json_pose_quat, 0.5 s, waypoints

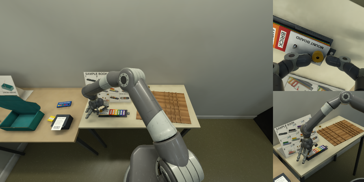R 503 478 52, 1 -2 -100, -33 94 -2, 28, tips 0 -27 158, 30 119 162, 0 25 161, -30 117 163. Base. Camera 18 157 896, 65 0 -76, 1 -100 0
{"arm": {"position": [0.503, 0.478, 0.052], "rotation": [0.005, -0.169, 0.986, -0.009], "gripper": 0.028, "thumb": [0.000, -0.027, 0.158], "index": [0.030, 0.119, 0.162], "middle": [0.000, 0.025, 0.161], "ring": [-0.030, 0.117, 0.163]}, "base": [0.000, 0.000, 0.000]}

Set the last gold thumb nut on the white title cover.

{"arm": {"position": [0.517, 0.443, 0.081], "rotation": [0.005, -0.164, 0.986, -0.009], "index": [0.030, 0.124, 0.157], "middle": [0.000, 0.024, 0.160], "ring": [-0.030, 0.125, 0.157]}}
